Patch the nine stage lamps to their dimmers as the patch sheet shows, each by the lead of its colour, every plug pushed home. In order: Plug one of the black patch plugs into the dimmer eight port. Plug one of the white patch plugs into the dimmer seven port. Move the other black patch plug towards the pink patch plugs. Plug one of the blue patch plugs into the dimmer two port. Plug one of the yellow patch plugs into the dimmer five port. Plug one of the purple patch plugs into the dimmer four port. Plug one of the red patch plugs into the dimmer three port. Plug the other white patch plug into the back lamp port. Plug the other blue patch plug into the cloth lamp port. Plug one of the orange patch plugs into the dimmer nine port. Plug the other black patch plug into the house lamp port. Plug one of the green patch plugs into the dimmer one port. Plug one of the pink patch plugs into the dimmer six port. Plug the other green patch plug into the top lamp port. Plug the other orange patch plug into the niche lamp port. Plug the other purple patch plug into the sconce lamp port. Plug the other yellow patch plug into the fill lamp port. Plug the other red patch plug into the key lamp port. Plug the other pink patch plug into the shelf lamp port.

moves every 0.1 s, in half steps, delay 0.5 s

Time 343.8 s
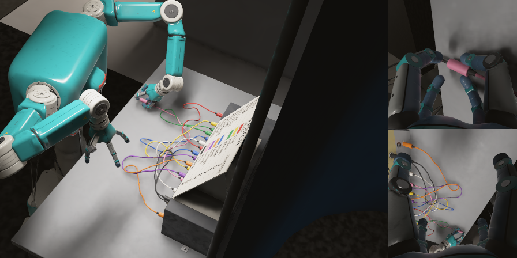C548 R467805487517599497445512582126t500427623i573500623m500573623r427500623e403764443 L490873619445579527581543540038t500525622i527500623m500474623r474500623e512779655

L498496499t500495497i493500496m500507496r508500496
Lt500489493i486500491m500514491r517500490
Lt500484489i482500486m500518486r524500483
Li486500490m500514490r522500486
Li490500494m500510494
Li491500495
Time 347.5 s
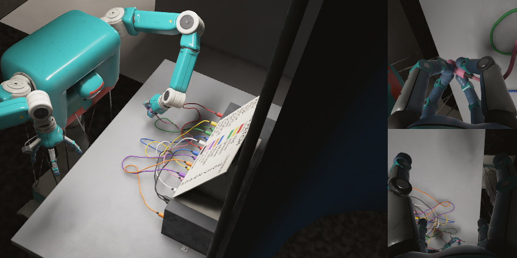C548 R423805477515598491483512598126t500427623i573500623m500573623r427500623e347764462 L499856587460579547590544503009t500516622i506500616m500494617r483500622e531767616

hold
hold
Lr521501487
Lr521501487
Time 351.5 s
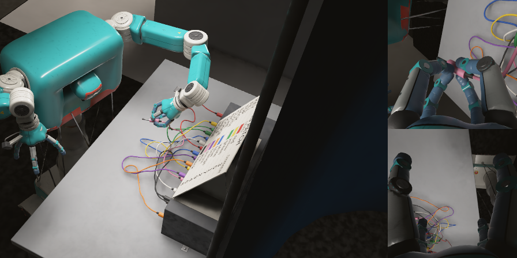C548 R414805477514598489491512599126t500427623i573500623m500573623r427500623e337764469 L504817538437577501555545570009t500516622i506500616m500494617r483500622e538781610

L502500470500442500500r521502488
L504502471498442499500r521502488
L504504471498442499500r521502488
L504504471500442500500r521502488e490454502
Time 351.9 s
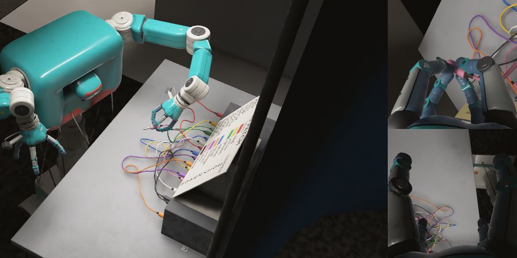C548 R414805477514598490491512599126t500427623i573500623m500573623r427500623e337764469 L505818530441577474520545587009t500516622i505500616m500494617r483500622e540780617

L502504470500442500500r521502488e483442493
L502504470497440501500r521502488e477434483
L501506472497442501500r521502488
L503506473498444499500r521502488
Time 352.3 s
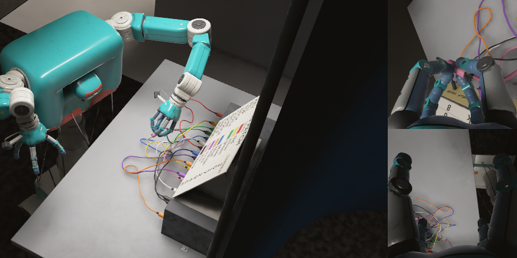C548 R414805477514598489491512599126t500427623i573500623m500573623r427500623e337764469 L506819522460576449477546586009t500516622i505500616m500494617r483500622e540775621

L502510475500446500500r521502488e464454456
L503510473500446500500r521502488e478490456
L506510472498442499500r521502488e485510450
L505510469497440501500r521502488e480512441
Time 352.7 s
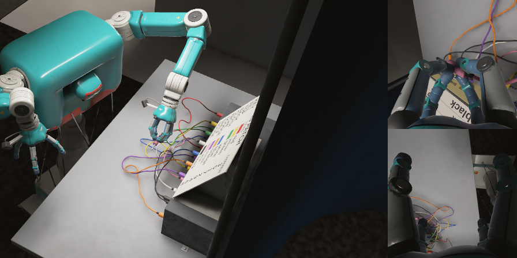C548 R414805477514598489491512599126t500427623i573500623m500573623r427500623e337764469 L507821516482575437447547571009t500515622i505500616m500494617r483500622e535761618

L503512468497440501500r521502488e471512435
L503516468498440499500r521502488e465514430
L505516469499440497500r521502488e457516427
L506518470499442497500r521502487e453520427
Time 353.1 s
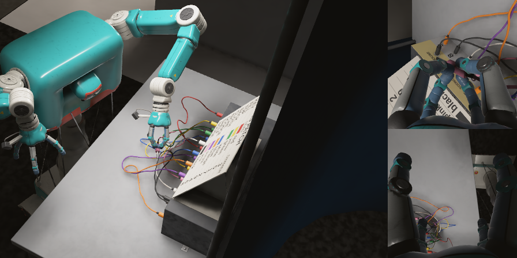C548 R414804477514598489491512599126t500427623i573500623m500573623r427500623e337764469 L509824510512575435421547540009t500515622i505500616m500494617r483500622e529757608

L506522470498442499500r521502487e449526428
L507526468498442499500r521503487e444534428
L509532469499442497500r521503487e441546429
L514542469499454497500r521503487e449556441
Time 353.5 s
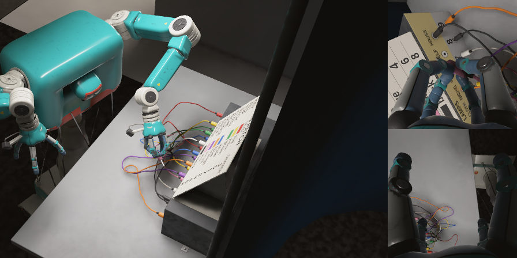C548 R414805477514598489491512599126t500427623i573500623m500573623r427500623e337764469 L511828504536574444412547507009t500515622i505500616m500494617r483500622e522760593

L519552467500470500500r521503487e462562457
L520554474500486500500r521503487e477558473
L516544483r521503487e487542484
L509526493r521503487
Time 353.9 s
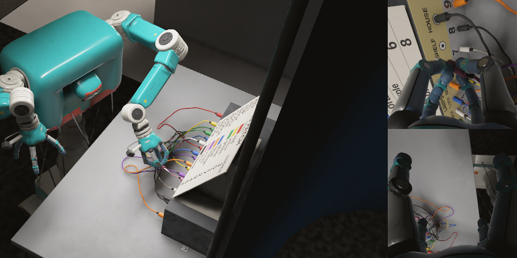C548 R414804477514598489491512599126t500427623i573500623m500573623r427500623e337764469 L513836496559573466420548465009t500515622i505500616m500494617r483500622e510767578

Lr521503487
L498498499r521503487
Lr521503487
Lt501486492r521503487
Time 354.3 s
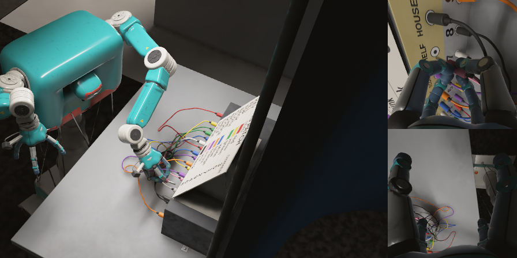C548 R414805477514598489491512599126t500427623i573500623m500573623r427500623e337764469 L518847491562573472423548458009t500515622i505500617m500494617r483500622e504779571

L499496502r521503487
Lr521503487
Lr521503487
L507496499499498502500r521503487
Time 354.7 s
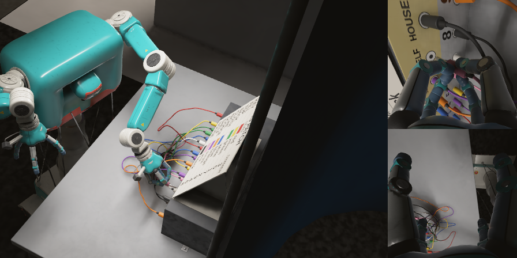C548 R414805477514598489491512599126t500427623i573500623m500573623r427500623e337764469 L518847491562573471423548458009t500515622i505500617m500494617r483500622e504780570

L515496500501496503500r521503487
L516496498501498503500r521503487
L512496497r521503487
L508496497r521503487
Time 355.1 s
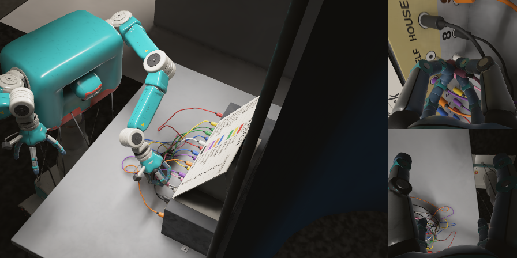C548 R414805477514598489491512599126t500427623i573500623m500573623r427500623e337764469 L518847491562573471423548458009t500515622i505500617m500494617r483500622e504780570

L506496496r521503487
L506496496r521503487
L508496497r521503487
Lr522503487
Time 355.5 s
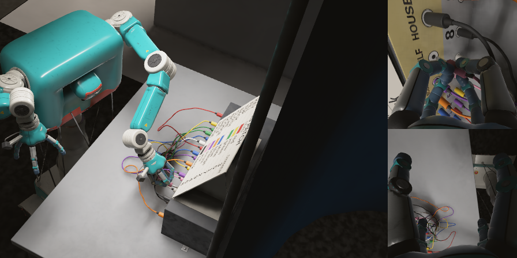C548 R414805477514598489491512599126t500427623i573500623m500573623r427500623e337764469 L521847491561574472423547457009t500515622i505500617m500494617r483500622e505781571

Lr522503487
Lr522503487
Lr522503487
L502498501t501483490i488500492m500512491r525502484
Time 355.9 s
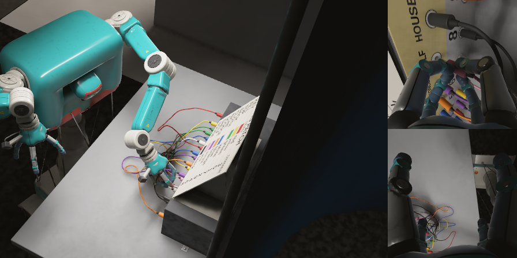C548 R414805477514598489491512599126t500427623i573500623m500573623r427500623e337764469 L523847490561574472423547457009t500515622i505500616m500494617r483500622e505782571

L508496497t501482488i486500490m500515489r527502481
L516496494t501481488i486500489r528502481
L521498492r528502481
L531498489i486500490r528502481
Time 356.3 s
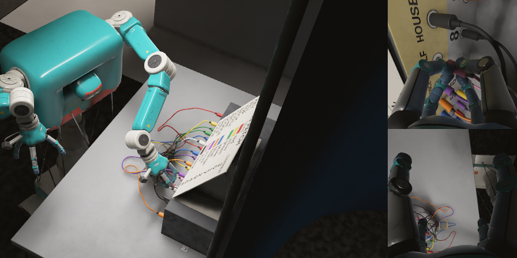C548 R414805477514598489491512599126t500427623i573500623m500573623r427500623e337764469 L523847490561574472423547457009t500515622i506500616m500494617r483500622e505782571

L536500487r528502481
L536500487
L536500487
L530502491
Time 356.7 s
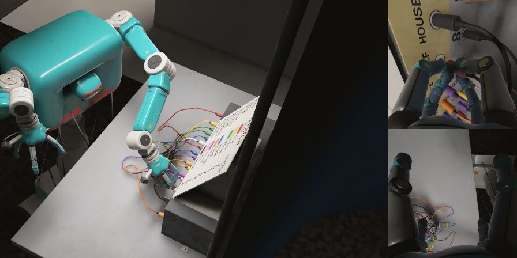C548 R414804477514598489491512599126t500427623i573500623m500573623r427500623e337764469 L525847489561574472423547457008t500515622i505500616m500494616r483500622e504783570

hold
hold
hold
L512502498t500485492i489500493m500511493r522500487
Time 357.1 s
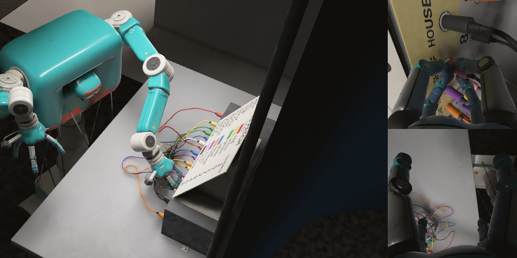C548 R414804478514598489491512599126t500427623i573500623m500573623r427500623e337764469 L529847487560575472422547458008t500515621i505500616m500494616r483500622e504785570

L503500503t500495498i496500498m500504498r508500497
L498496506t500501500i501500500m500499500r499500500
L492488508t500502500i502500500m500498500r498500500e501482503
L477472512t500503500i503500500m500497500r497500500e499468502
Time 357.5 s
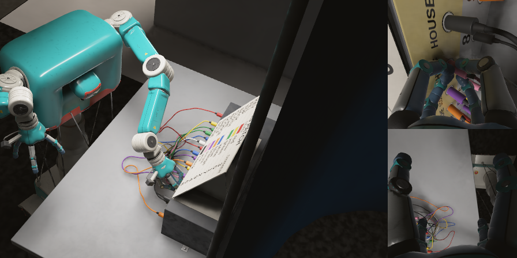C548 R413804478514598489491512599126t500427623i573500623m500573623r427500623e337764469 L529847487560575472422547458008t500515621i505500616m500494616r483500622e504786570

L462454516t500503500i503500500m500497500r497500500
L447442523t500507500i512500503m500489503r494500500
L434442530i514500505m500487505r495500501
L425438533t500505501i513500505m500487505r496500501
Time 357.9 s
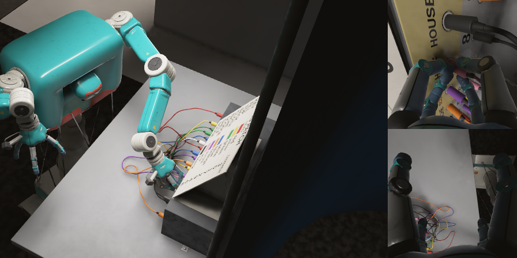C548 R414805477514599490491512599126t500427623i573500623m500573623r427500623e337764469 L528846488561574472423547457014t500518622i508500617m500491617r481500622e505783570

L422432534i509500504m500491503r497500501e485438509
L421432536i506500502e479438508
L423432536t500501500m500497501
L424434535
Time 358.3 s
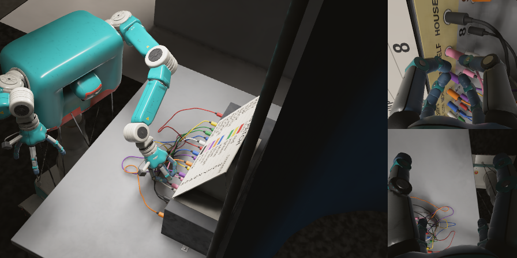C548 R414805477514598490491512599126t500427623i573500623m500573623r427500623e337764469 L515834493561574472423547457030t500524622i519500620m500481621r476500623e505773573

L430438531
L441448525m500499500
L456460520
L477478512
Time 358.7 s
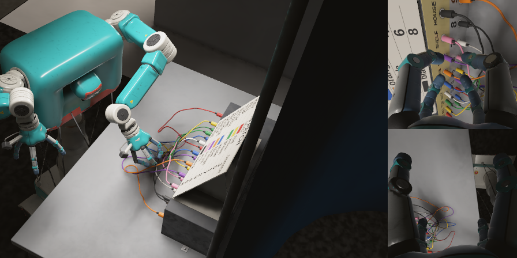C548 R414805477514598490491512599126t500427623i573500623m500573623r427500623e337764469 L499820501561574472423547457039t500526623i526500623m500475623r474500623e502760575

L494490504
hold
hold
hold
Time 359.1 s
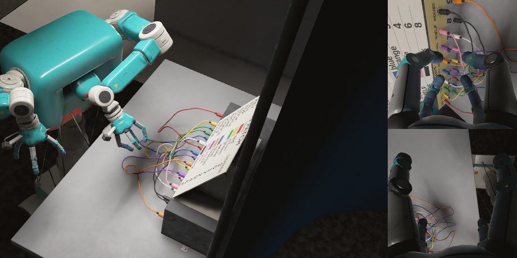C548 R414805477514598489491512599126t500427623i573500623m500573623r427500623e337764469 L488812506561574472423547457040t500527623i526500623m500474623r474500623e498753576

hold
hold
hold
hold
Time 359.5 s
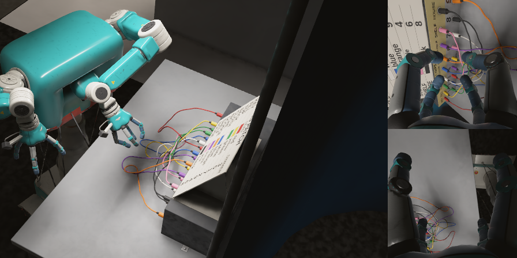C548 R414805477514598489491512599126t500427623i573500623m500573623r427500623e337764469 L487811506561574472423547457040t500527623i526500623m500473623r474500623e497752577

hold
hold
hold
hold
